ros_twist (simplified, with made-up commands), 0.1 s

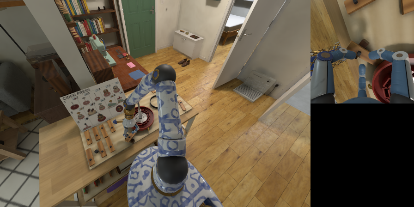R 430 53 81, -20 28 -94, 62 -71 -34, 33, tips 0 -25 133, 22 13 132, -21 12 132. Base. Camera 5 107 854, 55 -36 -76, -55 -83 0

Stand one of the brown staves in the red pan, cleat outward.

twist: {linear: {x: -0.013, y: 0.021, z: 0.014}, angular: {x: -0.24, y: -0.47, z: 0.95}}
gripper: {position: 0.034}
thumb: {thumb_x: 0.000, thumb_y: 0.000, thumb_z: 0.000}
index: {index_x: 0.000, index_y: 0.000, index_z: 0.000}
middle: {middle_x: 0.000, middle_y: 0.000, middle_z: 0.000}
cmd_vel: {linear: {x: 0.000, y: 0.000}, angular: {z: 0.00}}
